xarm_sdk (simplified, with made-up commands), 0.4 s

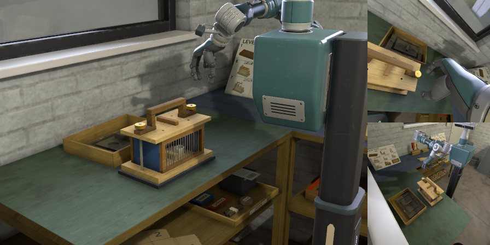R 392 -147 1138, 0 0 -100, 93 -36 0, 50, tips 15 14 125, 24 79 125, 7 79 125, -10 40 66, -22 39 59. Base. Camera -316 1100 1486, 50 -80 -33, -85 -53 -1
arm.set_servo_cartesian([392.5, -147.3, 1138.5, -179.9, 0.1, 69.1])
arm.set_gripper_position(446)
arm.move_thumb(14.6, 13.8, 124.7)
arm.move_index(23.9, 79.0, 124.9)
arm.move_middle(6.5, 79.4, 125.3)
arm.move_ring(-9.9, 40.0, 66.0)
arm.move_little(-21.5, 38.8, 59.3)
base.move(0.0, 0.0, 0.0)

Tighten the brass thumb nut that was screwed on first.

finish()
